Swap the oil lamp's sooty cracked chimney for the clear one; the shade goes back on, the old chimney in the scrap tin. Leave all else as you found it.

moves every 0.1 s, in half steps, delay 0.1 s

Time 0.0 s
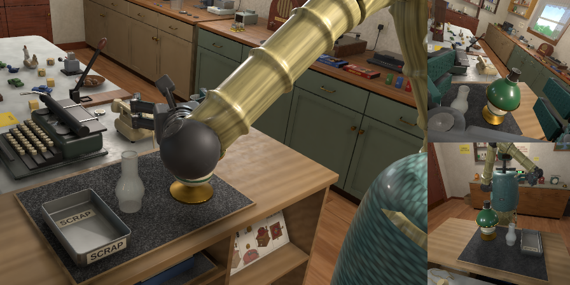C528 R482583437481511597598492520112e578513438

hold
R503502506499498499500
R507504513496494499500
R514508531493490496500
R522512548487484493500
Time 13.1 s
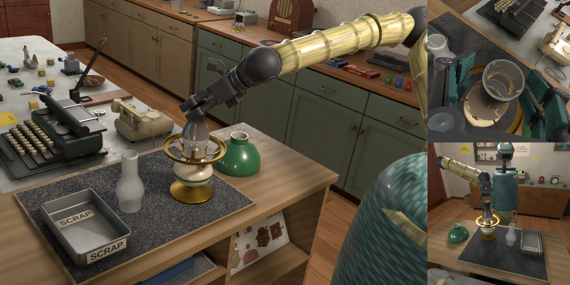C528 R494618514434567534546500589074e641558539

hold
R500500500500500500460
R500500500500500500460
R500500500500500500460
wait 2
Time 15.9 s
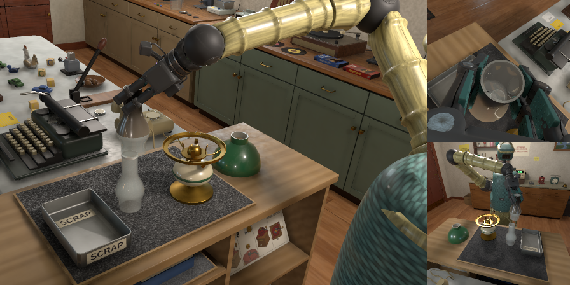C528 R451603479429568519526500597042e598546522

R421524432501488501500
R425542436500488503500
R433558445499490501500
R448578458499492501500
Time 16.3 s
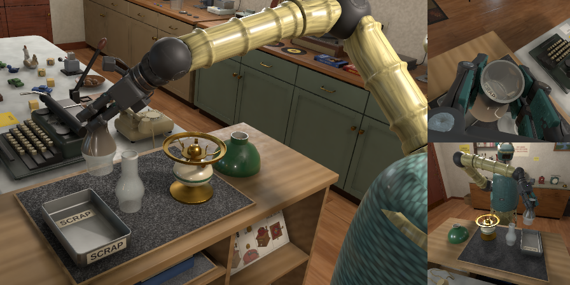C528 R434611464427567513518500598042e579551515

R462592470501494501500
R478596483501496501500
R490592490
R499570499
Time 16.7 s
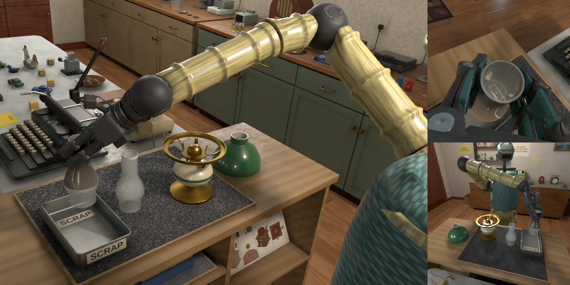C528 R428632460427567511515500599042e568560514

R500542500
R503518500
hold
hold
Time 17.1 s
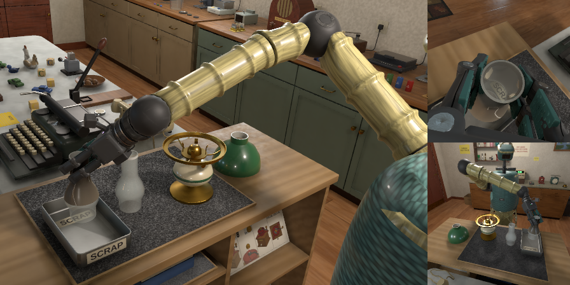C528 R428637460426567511515500599042e567562515

R500500500
hold
hold
R501508499
R501518499
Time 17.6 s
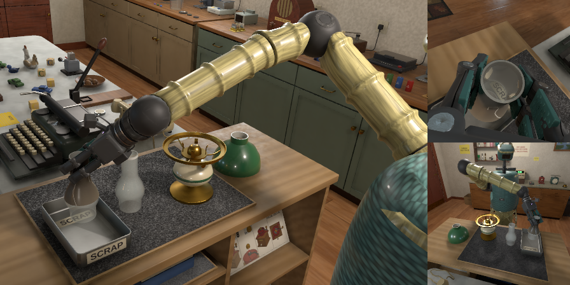C528 R428638460426567511515500599042e567563515

R500534500
R500546500
R500548500
R500540500
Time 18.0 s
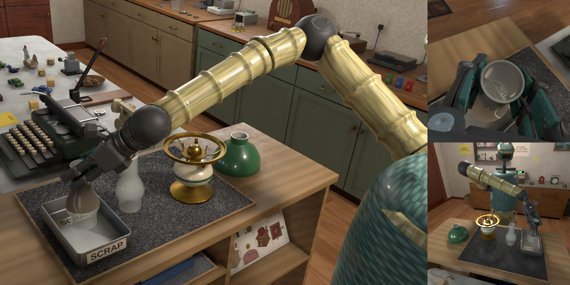C528 R428646460427567511515500599042e564567516

R501528499
R501518499
R500508500
R500506500499500499532
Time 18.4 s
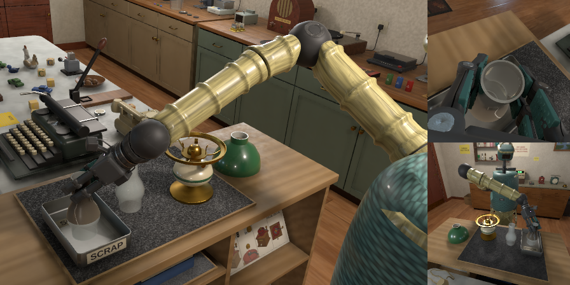C528 R428651460426567511515500599042e563570517

hold
hold
hold
hold
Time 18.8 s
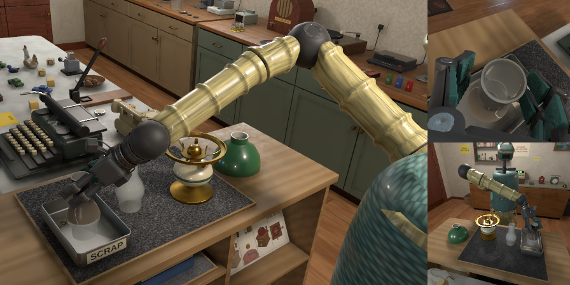C528 R428652460427567511515500599074e563570517

hold
hold
R507490499
R516478496
R530458496
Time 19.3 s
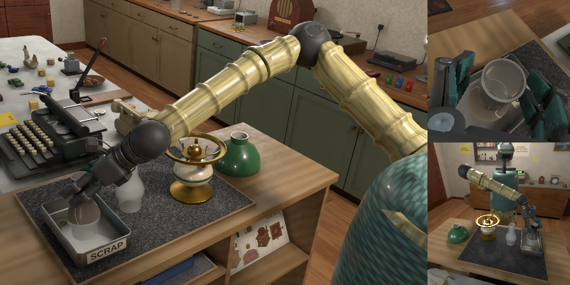C528 R429651459427567511515500599074e564568517

R544444497500502500500
R557436504500508500500
R565438510500514500500
R565452521501522499500
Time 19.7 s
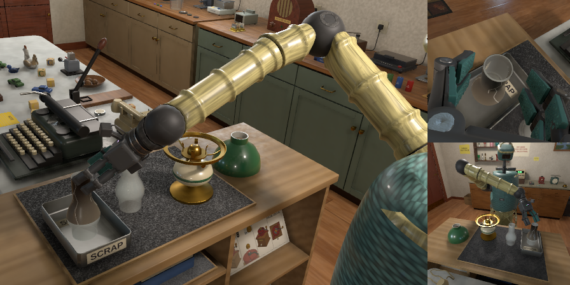C528 R440638460427567514519500598074e575558519

R563472534500530497500
R554492539500534497500
R547504543500534497500
R543508542499534499500
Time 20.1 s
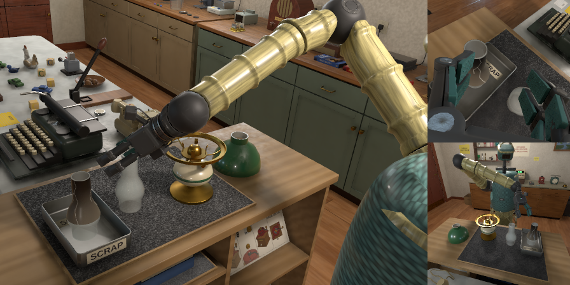C528 R453633467432567529540500592074e582552518

R542510540499534499500
R539510537501532499500
R535508533501528499500
R525506523500520497500
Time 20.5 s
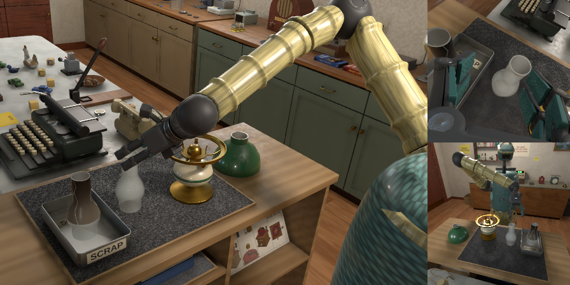C528 R462635476441567544560501580074e585549517

R515504516500514497500
hold
hold
R500500500
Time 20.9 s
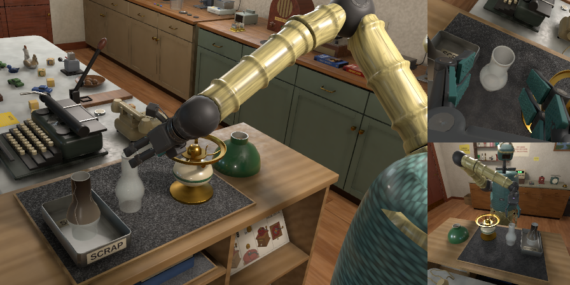C528 R465635479446568549567500574074e585548517

hold
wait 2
R494506506
R488516511
R478530521
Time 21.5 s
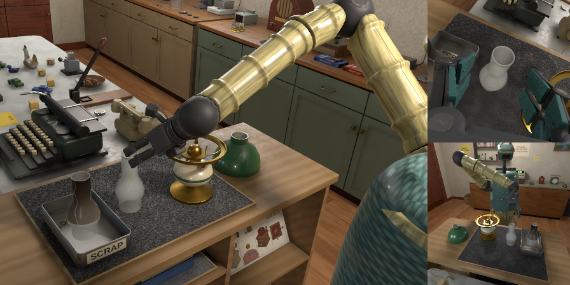C528 R464636480446568549567500574074e584550517

R470538529
R465542533
R467544535
R471538531
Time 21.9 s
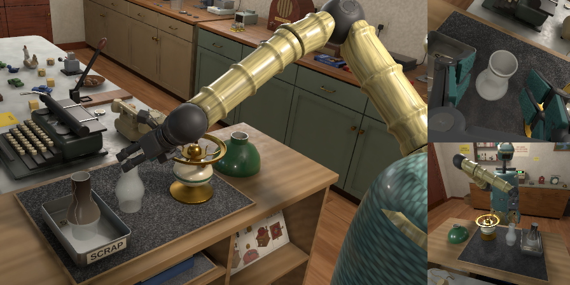C528 R457645486446568549567500574074e579556519

R476532524
R481522518
R488516511
R494506506
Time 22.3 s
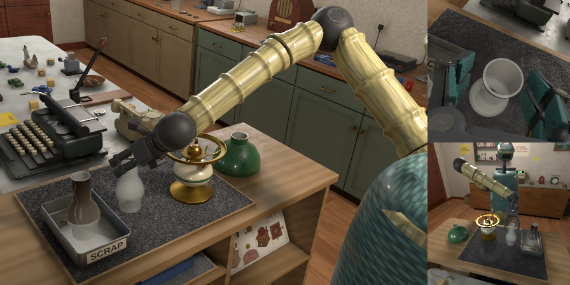C528 R452652492446568549567500574074e576561521

hold
hold
R500500497500500500460
R500500500500500500460
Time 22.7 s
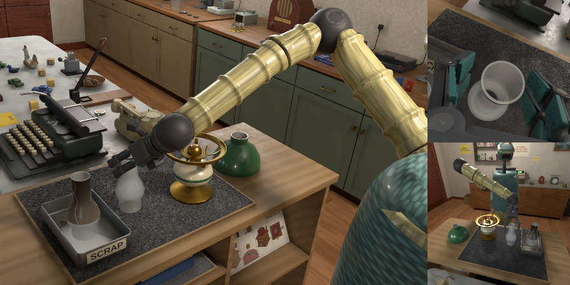C528 R452652492446568549567500574074e575561521

R500500500500500500460
R500498500500500500472
hold
hold
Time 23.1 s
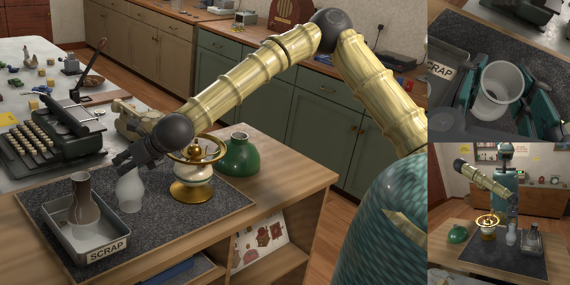C528 R452652492446568549567500574042e575561521

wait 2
R501484499
R501466499
R501438499
R500414500
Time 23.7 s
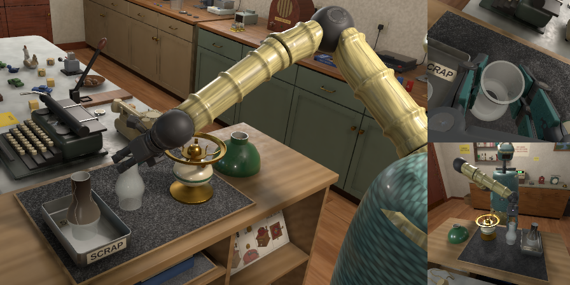C528 R452647492446568549567500574042e578557520

R503398500
R507392502e540462495
R517392509501498501500
R529398516501494501500
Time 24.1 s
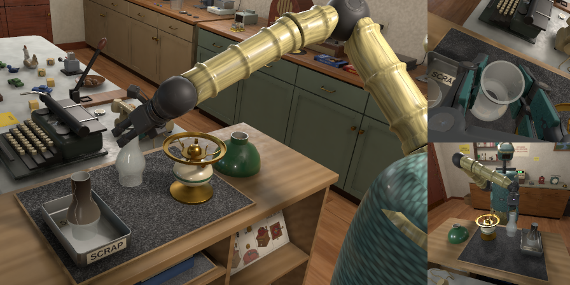C528 R453624492446568549567500574042e587548518

R546410525500490500500
R563422534500490500500
R577442542500488500500
R587460547500486500500
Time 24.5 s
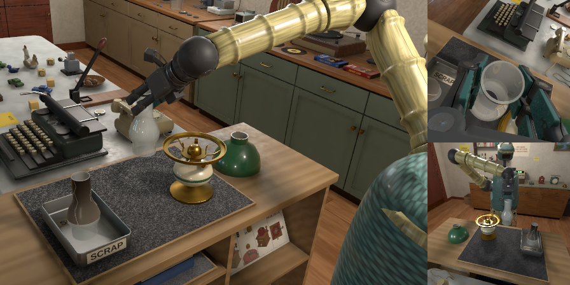C528 R464605499442568545561500579042e608544524

R592478550500484500500
R592492550500484500500
R587510547499484499500
R574524539499488499500
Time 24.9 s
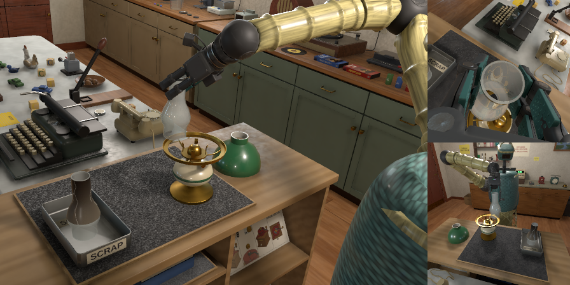C528 R485602509436567538551500586042e635551534

R546532525500492500500e556540526
R517530509
R501520501
hold
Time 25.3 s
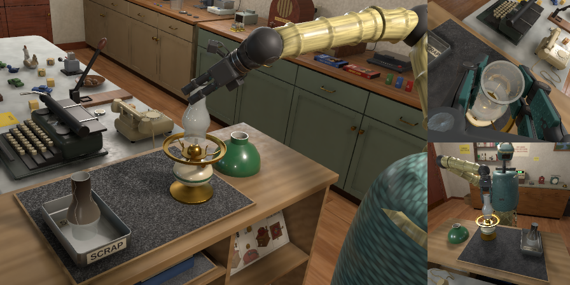C528 R493608514435568534546500589042e642557538

hold
hold
R500510500
R500520500
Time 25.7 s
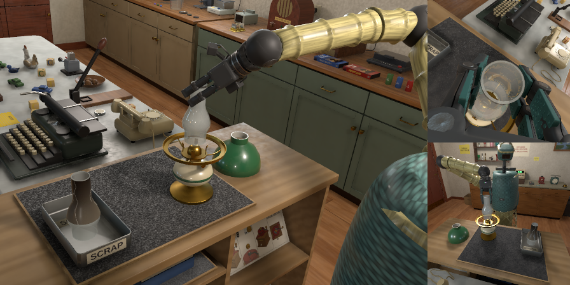C528 R493608514435568534547500589042e642557538

R500528500
R500530500
R500526500
R500520500
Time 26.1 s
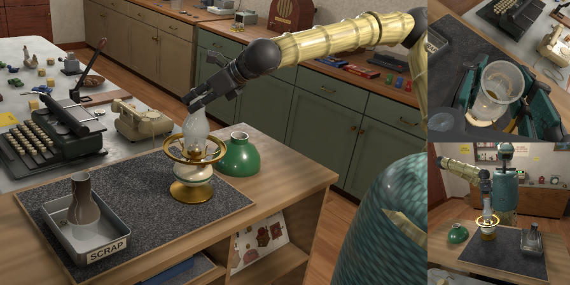C528 R494615514435568534547500589042e641559540

R501518499
R500514497
R499506499
R499502499500500500532
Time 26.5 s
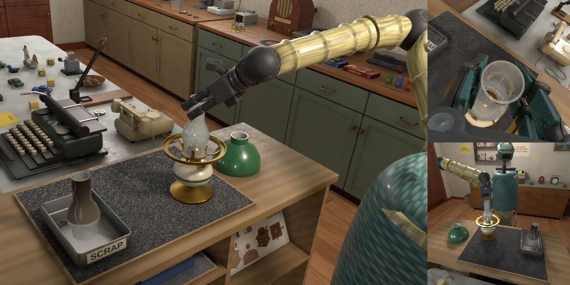C528 R494618514435568534546500589042e641560540

hold
hold
R500500500
hold
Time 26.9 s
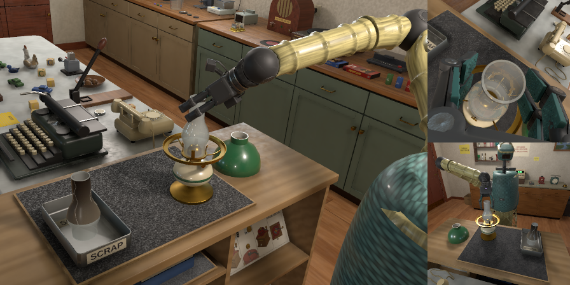C528 R493618514435568534546500589074e641560540

hold
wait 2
R510490493
R521478488
R541458480
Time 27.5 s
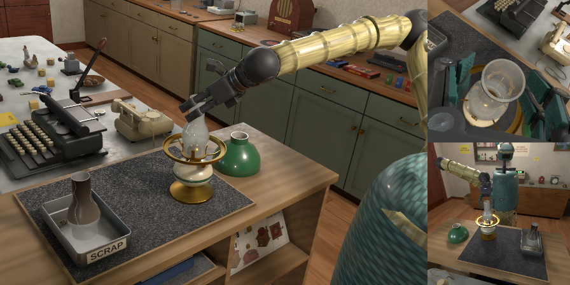C528 R495617513435568534546500589074e643559540

R561446477499502499512
R581452489500504497500
R590470510501506499500e589518497
R587504538499510499500
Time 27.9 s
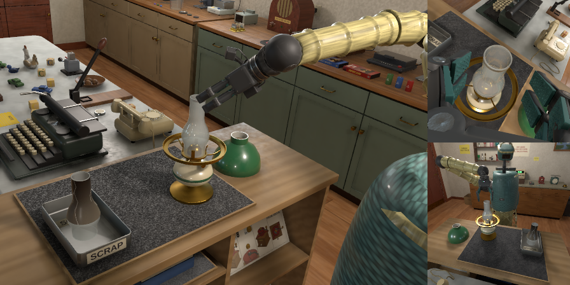C528 R510607511436568536548500588086e660559538

R577536562497512497500
R564552572500512497500
R558556572500514497500
R557560573499514499500
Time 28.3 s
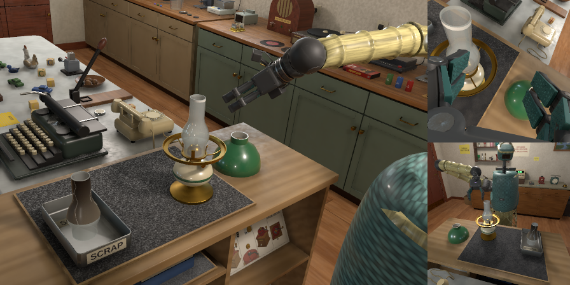C528 R526615524439569540555500583086e676571540

R555560575499512499500
R554562573500512497500
R548564570500512497500
R538566566500512500500
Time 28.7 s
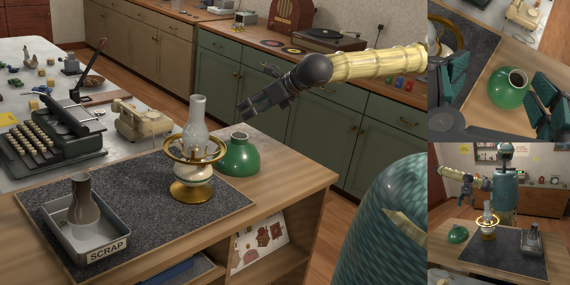C528 R538629541444570545563500578086e689584541

R529566558500510500500e528552506
R515552538e511536506
R502534520501502499500e500518506
R497514506
